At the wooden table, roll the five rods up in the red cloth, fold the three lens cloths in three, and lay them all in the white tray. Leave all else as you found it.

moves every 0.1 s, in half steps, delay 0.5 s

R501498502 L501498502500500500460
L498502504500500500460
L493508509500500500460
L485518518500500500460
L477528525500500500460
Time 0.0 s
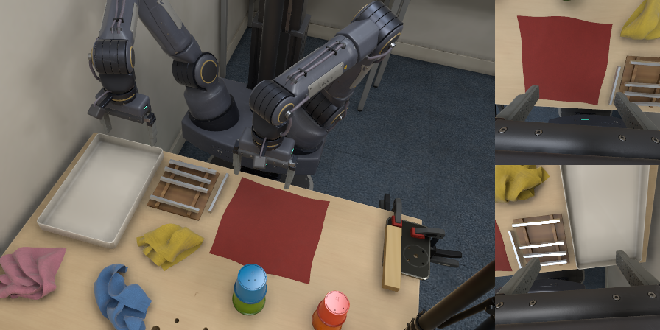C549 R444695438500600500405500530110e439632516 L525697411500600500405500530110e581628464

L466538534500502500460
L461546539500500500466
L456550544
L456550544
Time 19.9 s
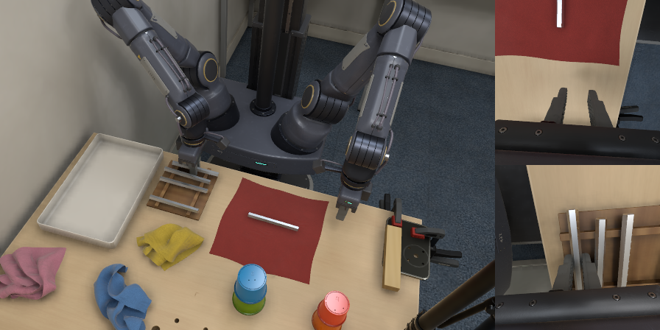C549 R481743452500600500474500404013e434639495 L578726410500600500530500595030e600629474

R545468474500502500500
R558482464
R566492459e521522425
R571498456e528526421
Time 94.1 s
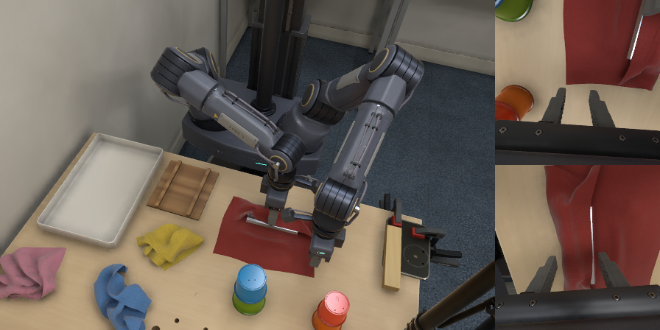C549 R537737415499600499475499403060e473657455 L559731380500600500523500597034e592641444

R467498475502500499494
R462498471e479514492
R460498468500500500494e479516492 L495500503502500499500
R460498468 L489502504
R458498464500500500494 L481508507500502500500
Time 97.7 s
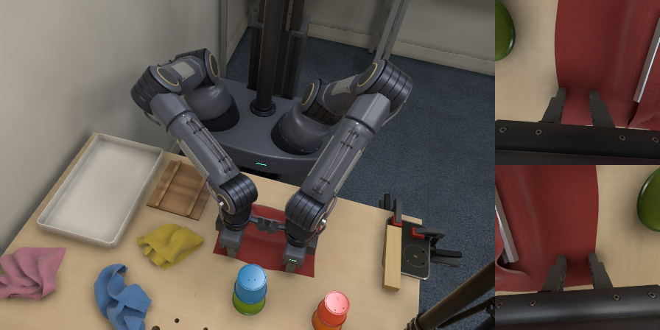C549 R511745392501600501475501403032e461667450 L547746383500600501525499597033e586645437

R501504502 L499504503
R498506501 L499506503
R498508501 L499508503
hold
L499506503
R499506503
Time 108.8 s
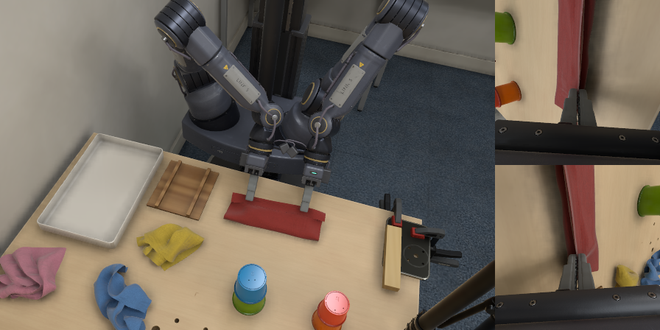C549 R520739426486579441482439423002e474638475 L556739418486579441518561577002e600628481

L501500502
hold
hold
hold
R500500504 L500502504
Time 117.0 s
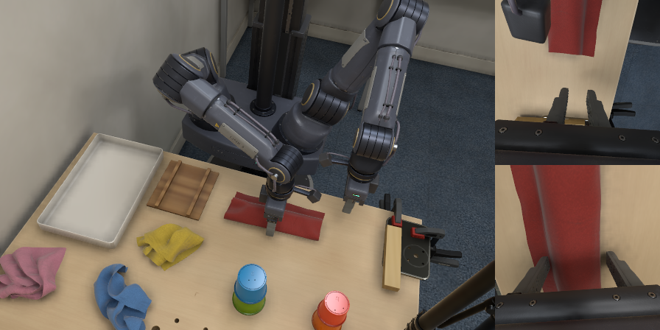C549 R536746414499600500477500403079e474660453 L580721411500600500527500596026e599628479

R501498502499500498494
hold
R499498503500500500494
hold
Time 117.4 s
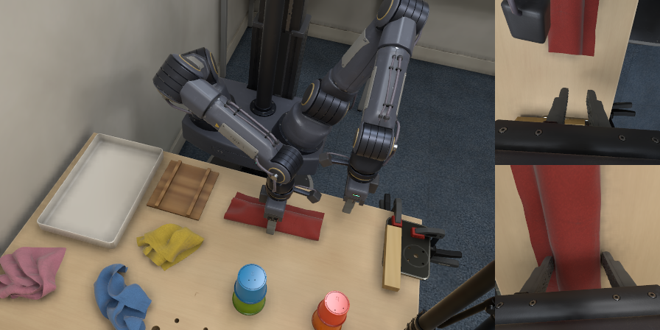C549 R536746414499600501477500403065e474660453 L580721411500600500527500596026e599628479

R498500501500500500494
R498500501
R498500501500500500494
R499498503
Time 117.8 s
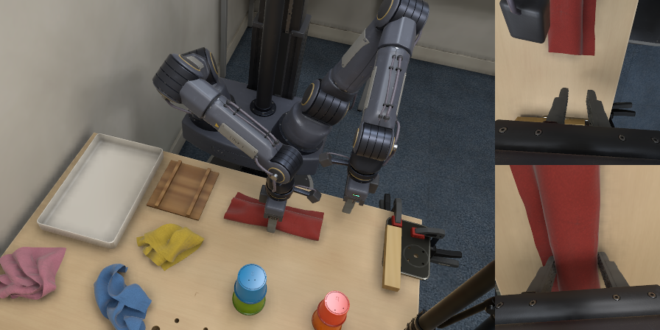C549 R537746414500600500477500403053e474660453 L580721411500600500527500596026e599628479

R499498503500500500494
hold
R498498501500500500494
hold
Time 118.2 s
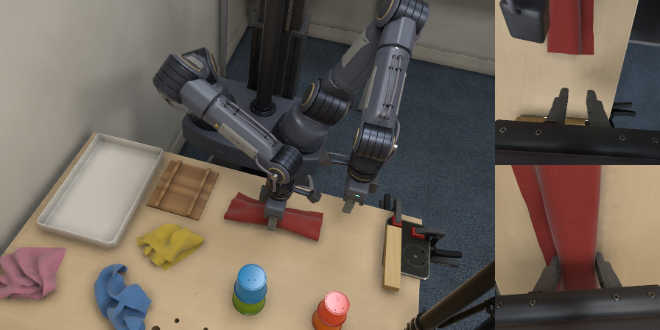C549 R536746414500600501477500403042e474660453 L580721411500600500527500596026e599628479

hold
hold
R499498503498500501494
hold
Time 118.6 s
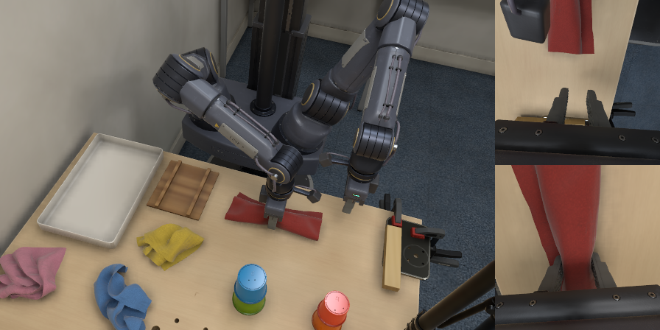C549 R536746414500600501477501403036e474660453 L580721411500600500527500596026e599628479

hold
hold
hold
hold
hold
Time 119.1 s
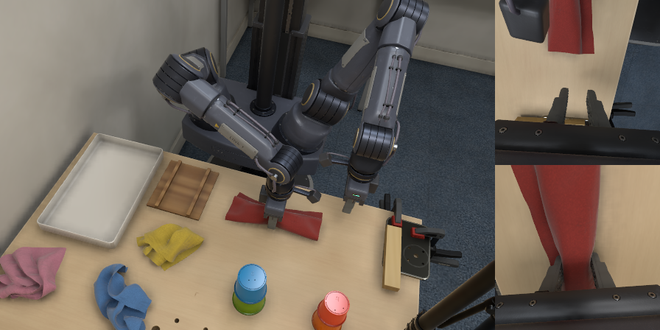C549 R536746414499600500477500403036e474660453 L580721411500600500527500596026e599628479

hold
hold
hold
hold
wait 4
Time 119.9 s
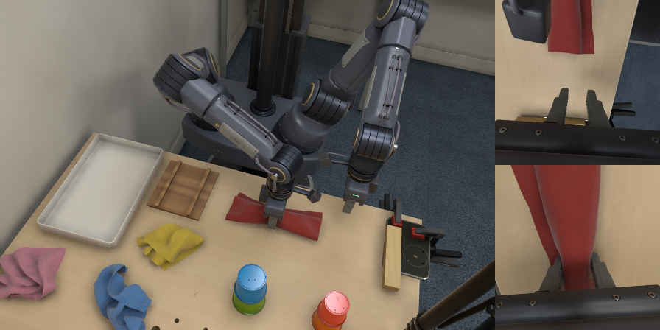C549 R536746414499600500477500403036e474660453 L580721411500600500527500596026e599628479

hold
R500494500
R500490500
R499482503
R499476503
R499470503
R498462501
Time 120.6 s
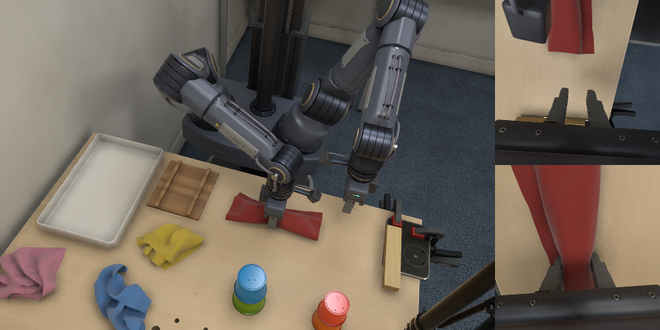C549 R536745414499600500477500403036e474660453 L580721411500600500527500596026e599628479

R498454501
R497450502
R490446503
R480444505500498500500
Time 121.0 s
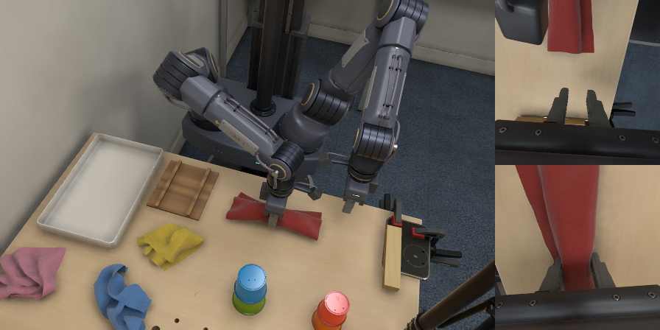C549 R536741414499600500477500403036e474658454 L580721411500600500527500596026e599628480

R462448506500492500500
R444458512500486500500
R434474513502480499500e440486521
R427486515502476499500e436492521
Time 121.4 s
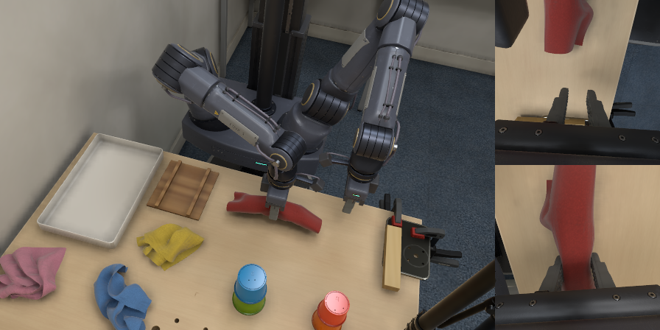C549 R536732415499600500477500403036e473654457 L581721411500600500527500596026e599628480

R425494514500474500500
R426494516500474500500
R427494515500474500500
R427496515500472500500
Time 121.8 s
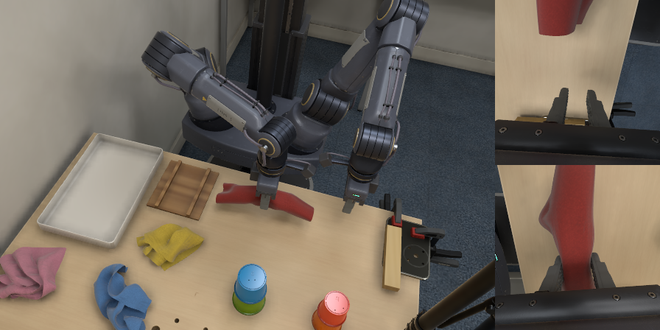C549 R526723416500600500486500401036e464650462 L580721411500600500527500596026e599628479

R426496516500472500500
R427494515500472500500
R425494514500472500500
R426496513500474500500e451502536
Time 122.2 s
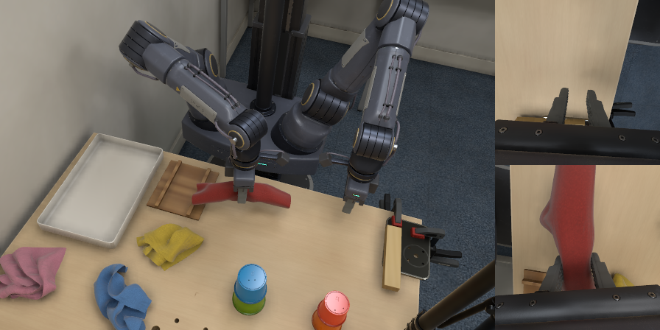C549 R510723419500600500505500400036e451648468 L580721411500600500527500596026e599628479

R427496515500474500500
R426496516500472500500
R426494513500472500500
R427496515500472500500
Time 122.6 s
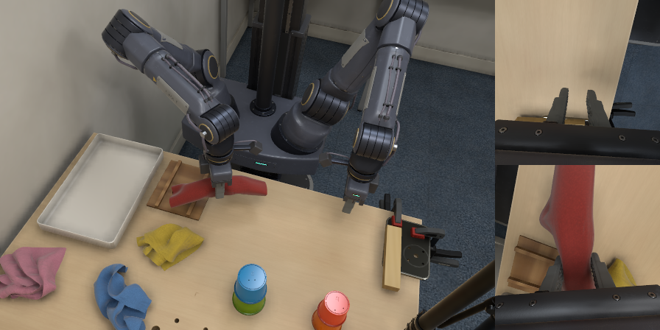C549 R495722421500600500526500403036e441647476 L580721411500600500527500596026e599628479

R427498515500474500500
R427500515500474500500
R426502513501472502500
R426504513501472502500
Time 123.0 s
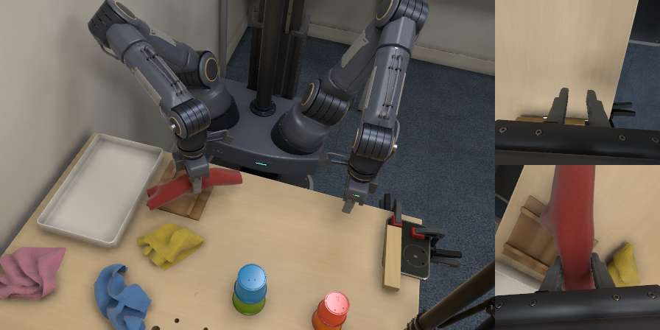C549 R480722424500600500544500410036e432647484 L580721411500600500527500596026e599628479

R429506514500472500500
R431508513500472500500e472510531
R433508512500472500500e472512528
R437508511500474500500e477512525
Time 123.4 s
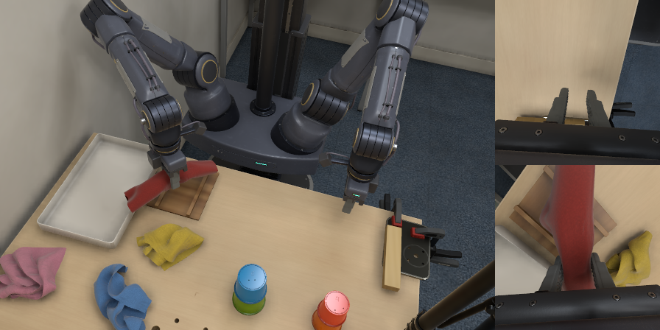C549 R464722426500600500561500421036e426646493 L580721411500600500527500596026e599628479

R443508510498474501500
R448506510498472501500
R454504508500472500500
R458504508500472500500
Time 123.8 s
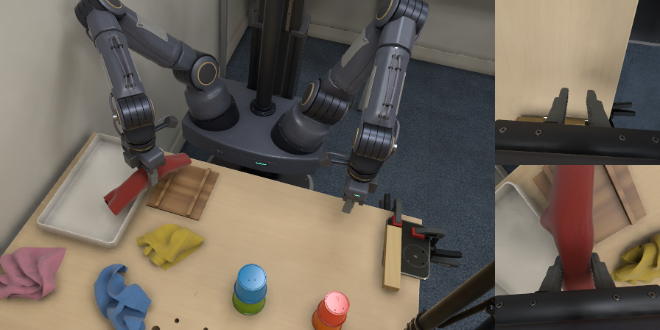C549 R450724429500600501576500435036e421648499 L580721411500600500527500596026e599628479

R465504507500474500500
R469502507500476500500
R472502507500478500500
R475504508500482500500
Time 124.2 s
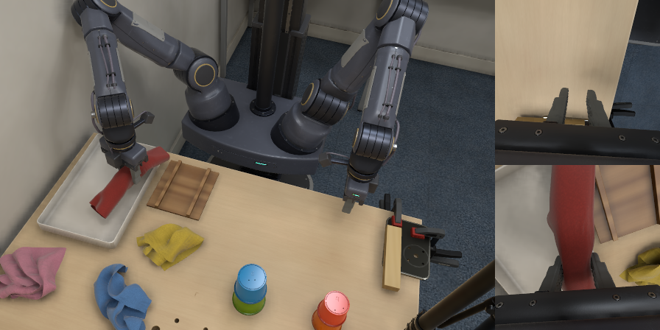C549 R439726430500600500587500451036e417650504 L580721412500600500527500596026e599628479

R477504509500488500500
R482502508499494498500
hold
R495498507500500500500 B500500500
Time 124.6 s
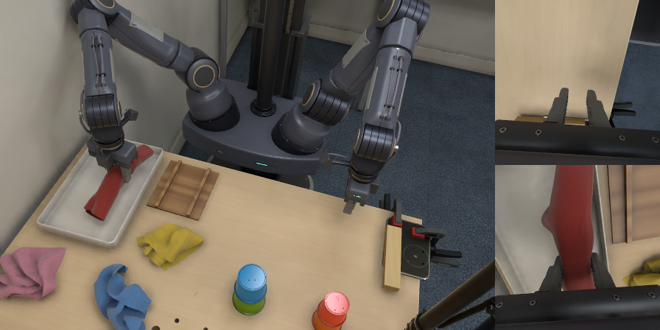C549 R433727431500600500595500468036e415651506 L581722411499600500527500596026e600628480

B500500500
R493498509500502500500
hold
R494498506
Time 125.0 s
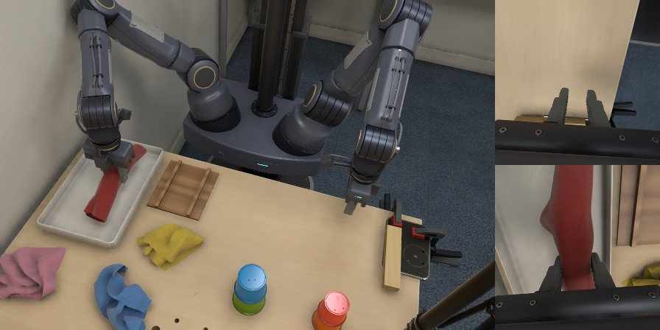C549 R432727430500600500597500475036e414652507 L581722411499600500526500596026e600628480

R498498504500500500500
hold
hold
R497498502500500500500
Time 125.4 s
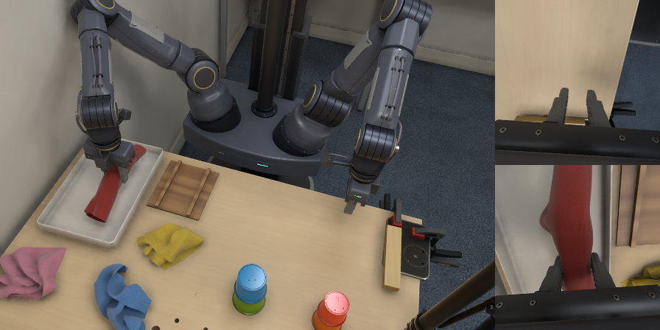C549 R432727431500600500597500475036e415652507 L581721411500600500527500596026e600628481

hold
R497500502
R497500502 B500500500
Re510490494
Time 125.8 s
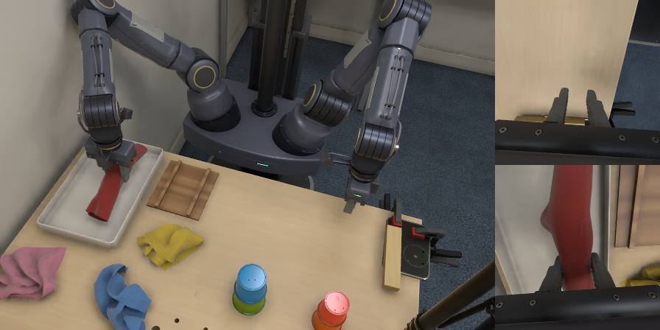C549 R433727431499600500597501475036e415652506 L581721411500600500527500596026e600628480

Re520482495
hold
R497496502e526474496
R497498502e501500497
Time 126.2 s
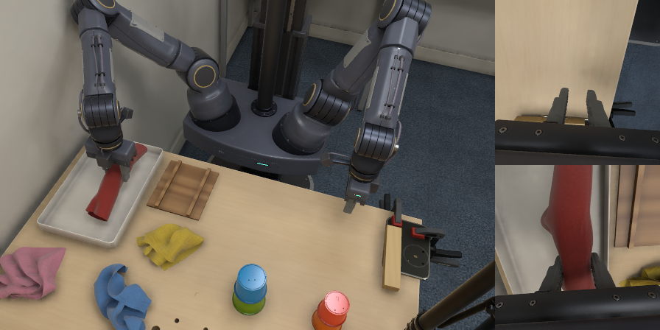C549 R433727431499600500597501475036e415652506 L581721411500600500527500596026e600628480

R503496501
hold
R497494502 L497496502 B500499500
L497496502
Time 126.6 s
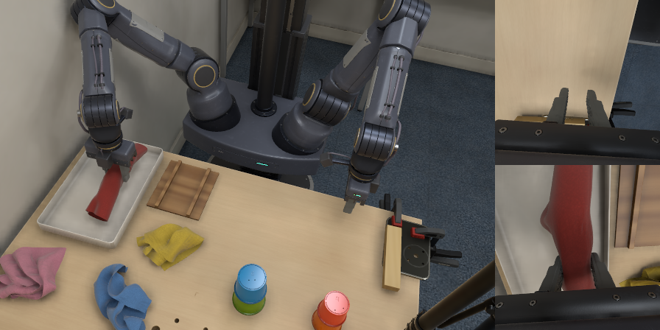C549 R432727431500600500597500475036e417650506 L580721411500600500527500596026e600628480

hold
hold
L499498503
R499498503e506494499
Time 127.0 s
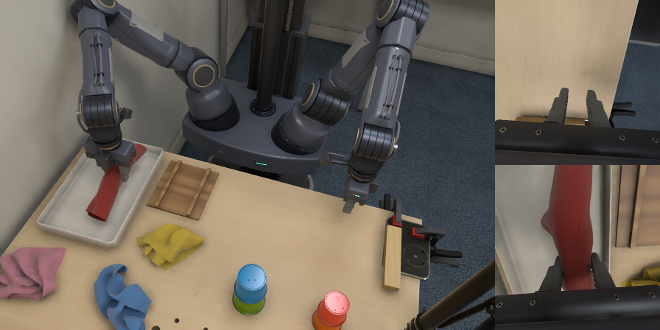C549 R432727431499600500597501475036e416651505 L581721411500600500527500596026e599628479

Re512488497
Re519484496
Re517484497
hold
hold
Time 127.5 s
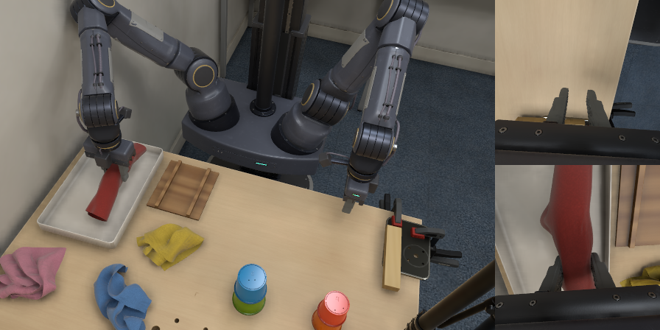C549 R432726431500600500597501475036e416650506 L580721411500600500527500596026e599628480

hold
hold
hold
hold
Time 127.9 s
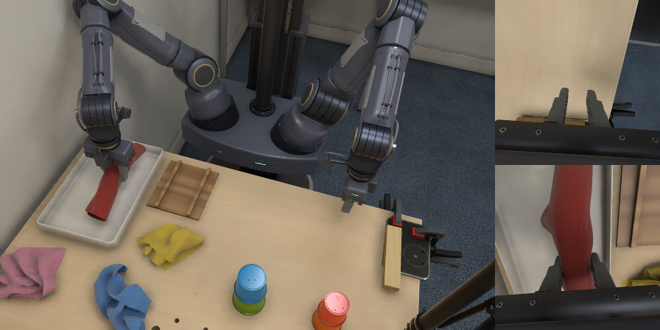C549 R432726431499600500597501475036e419647505 L580721412500600500527500596026e599628480

hold
B500501500
B500502500
B500504500
B500506500
B500508500
B500509500
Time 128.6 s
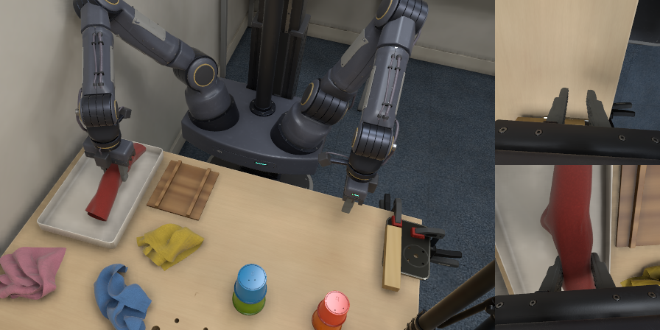C549 R432727431500600500597500475036e419647505 L580721411500600500527500596026e599628479

B500509500
B500510500
B500511500
B500511500
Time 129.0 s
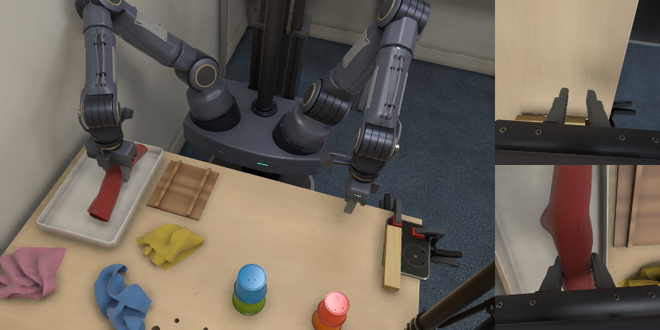C549 R434727430500600500597500475036e421647505 L582721411500600500527500596026e601628479

B500510500
B500510500
B500509500
B500508500
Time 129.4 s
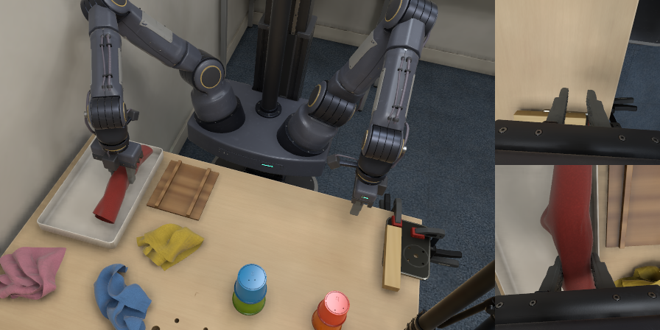C549 R438727429500600500597500475036e425647503 L586721410500600500527500596026e605628478

B500507500
B500506500
B500504500
hold
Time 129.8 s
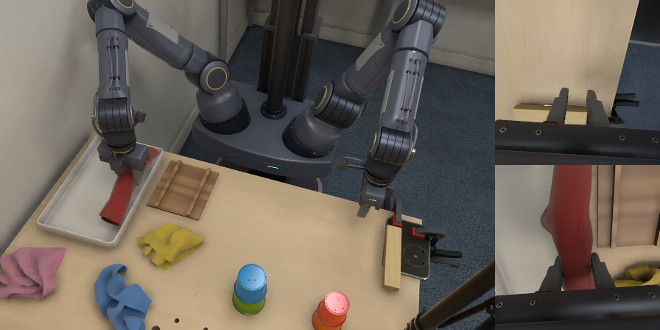C549 R442727428499600500597501475036e429647502 L590721408500600500527500596026e609628476

hold
B500501500
B500503500
B500505500
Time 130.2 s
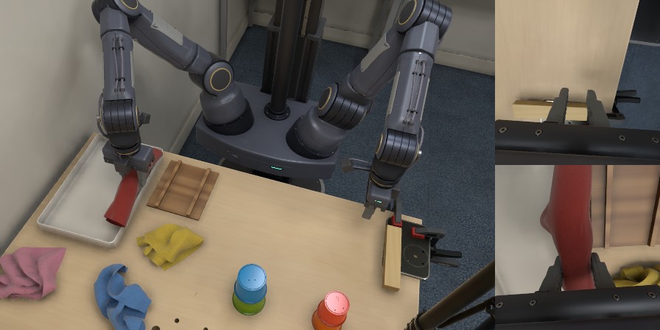C549 R445727427499600500597501475036e432647501 L593721408500600500527500596026e612628476

B500507500
B500508500
B500509500
B500509500
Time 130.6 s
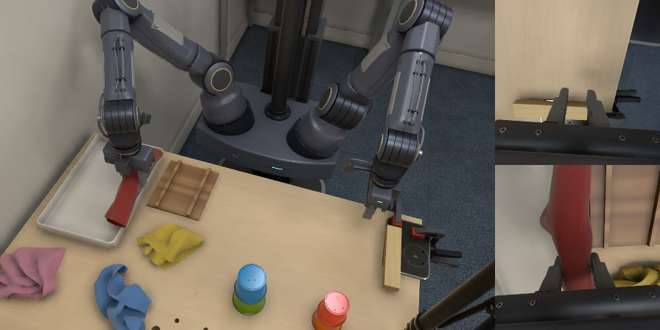C549 R445727427500600500597500475036e432647501 L593721407500600500527500596026e612628475

B500510500
B500510500
B500511500
B500511500
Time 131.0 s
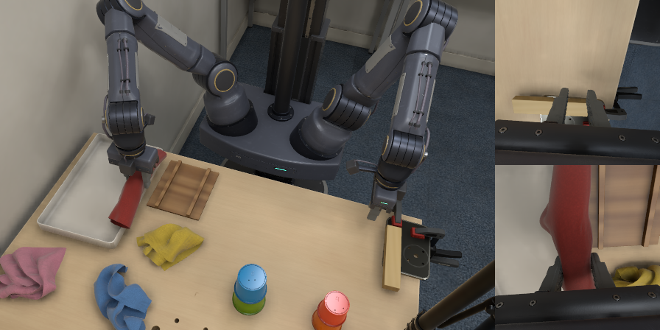C549 R448727426500600500597500475036e435647500 L596721406500600500527500596026e615628474

B500510500
B500509500
B500508500
B500507500
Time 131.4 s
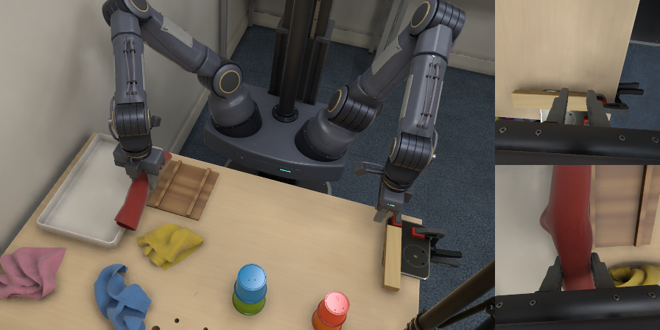C549 R453727424500600500597500475036e439647499 L601721405500600500527500596026e619628473

B500506500
B500504500
B500502500
B500501500
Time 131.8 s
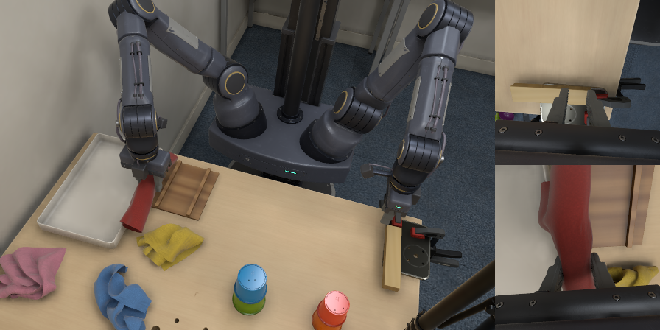C549 R456727423500600500597501475036e443647498 L604721404500600500527500596026e623628472

B500502500
B500503500
hold
hold
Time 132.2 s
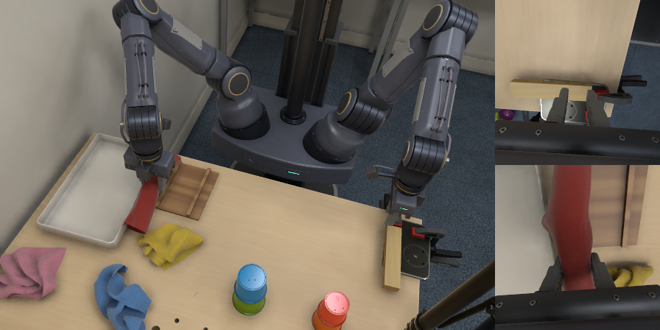C549 R458727423499600500597501475036e445647497 L606721404500600500527500596026e625628472

hold
hold
hold
hold
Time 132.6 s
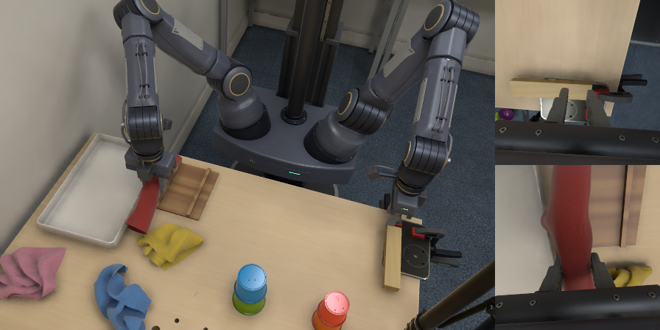C549 R459726423499600500597501475036e445647497 L607721403500600500527500596026e626628471

hold
R501496502500504500500
R499496503500510500500
R498494501499518498500
R498494501499526498500
R497492502500532500500
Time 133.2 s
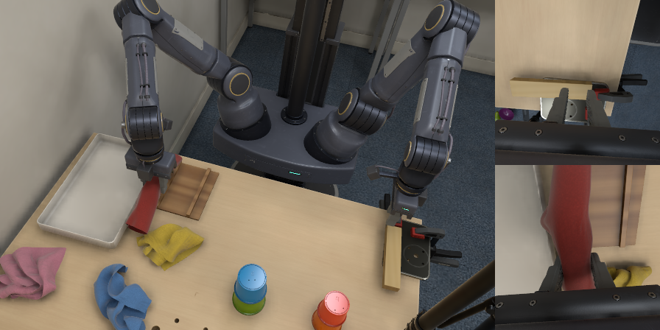C549 R458727423500600500597501475036e445647497 L606721403500600500527500596026e625628471

R498492504501534502500
R496490505500534500500
R495490503500536500500
R492488502500536500500
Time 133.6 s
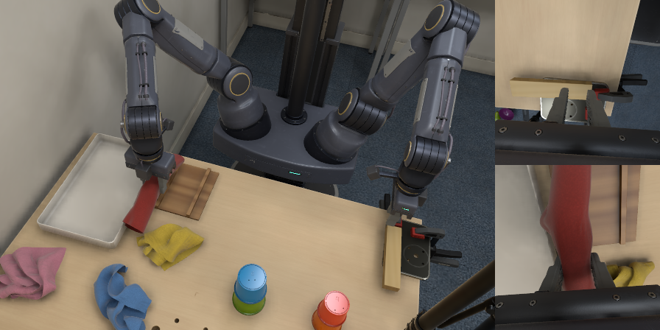C549 R458726423500600500593500463036e446647497 L606721403500600500527500596026e625628471

R491488505500536500500
R490488506498536501500
R487490505498536501500
R487490505500536500500
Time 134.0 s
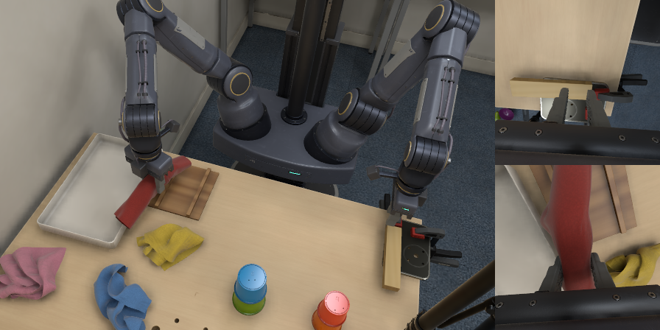C549 R457725423500600500581500441036e448645498 L606721403500600500527500596026e625628471

R487490505500536500500
R485490506500536500500
R485492506500536500500
R485494506500536500500
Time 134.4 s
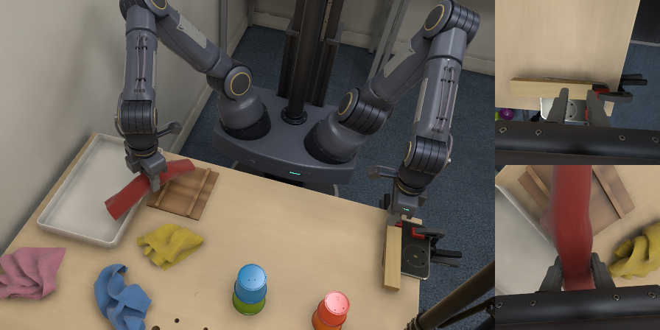C549 R455723424500600500563500422036e450643499 L606721403500600500527500596026e625628471

R485494506500536500500
R485494506501536502500
R483496507501536502500
R485496506500534500500
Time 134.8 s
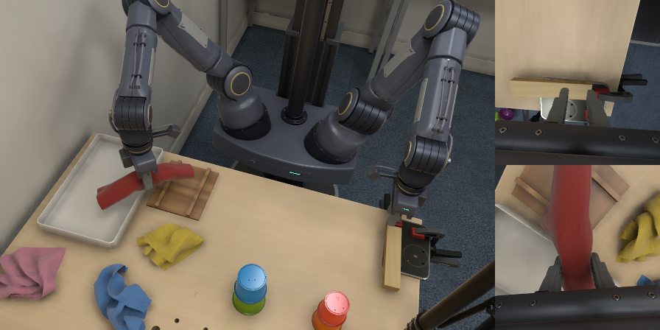C549 R452722425500600500540500408036e451642500 L606721403500600500527500596026e625628471

R483498507500536500500
R485498506500536500500
R483498507500536500500
R483498507500536500500
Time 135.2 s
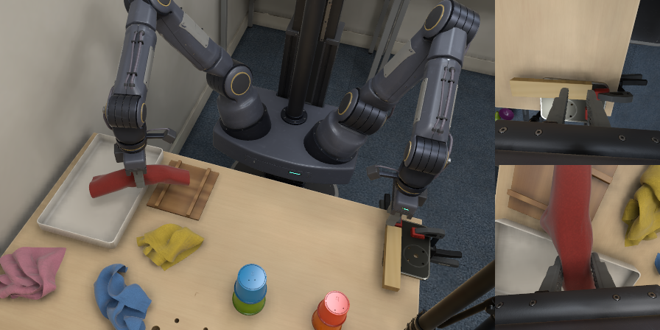C549 R448721426500600500515500401036e452641501 L606721403500600500527500596026e625628471

R483498507500538500500
R485498506500536500500
R485498506500536500500e498502504
R485498506500536500500e496502505
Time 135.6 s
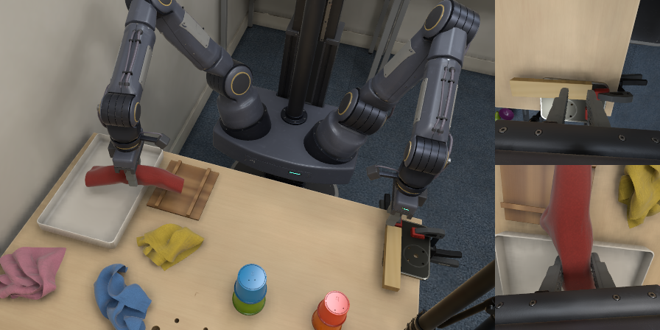C549 R444721427500600500485500401036e453640502 L606721403500600500527500596026e625628471

R485500506500536500500
R483498507500536500500
R485498506500536500500
R485498506499536503500
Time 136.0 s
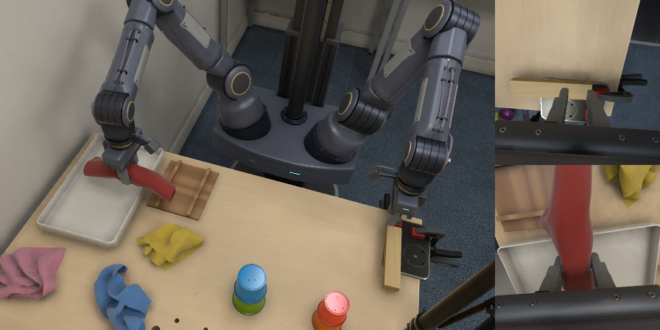C549 R441721428500600500460500408036e453640502 L606721403500600500527500596026e625628471

R485498506499536503500
R485498506500536500500
R485498506500536500500
R487498505500536500500
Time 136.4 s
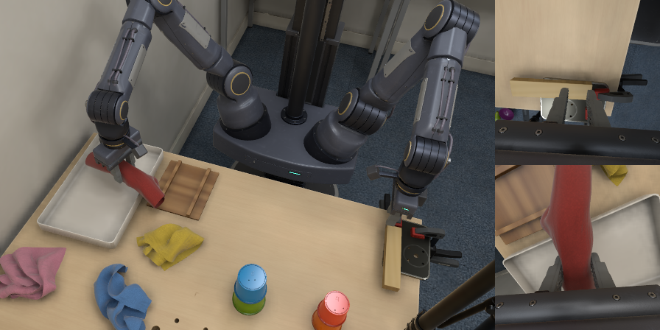C549 R438722429501600500440501420036e453640502 L606721403500600500527500596026e625628471

R488498507500536500500
R490498506500536500500
R490498506500536500500
R490496503500536500500
